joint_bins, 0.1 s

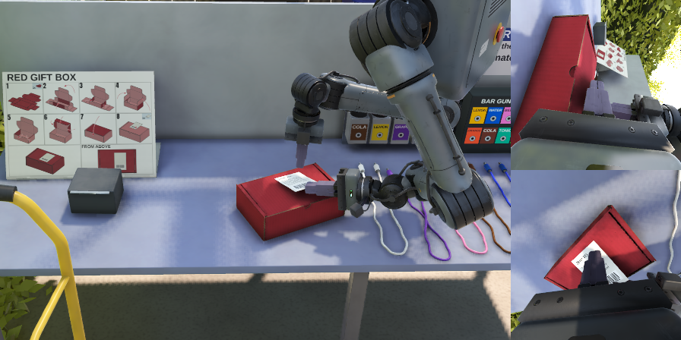R joints -7 -10 -33 105 -41 -107 -44, 296 50 124, 2 4 -100, -90 -44 -4, 0. L joints -39 5 -50 96 68 24 -90, 226 117 108, 95 27 -18, 22 -13 97, 0. Torso joints 574. Base. Camera -338 1250 997, 45 -70 -56, -83 -55 2

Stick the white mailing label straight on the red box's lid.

136 128 122 117 139 130 126 0 128 128 129 127 128 127 128 0 127 128 128 128
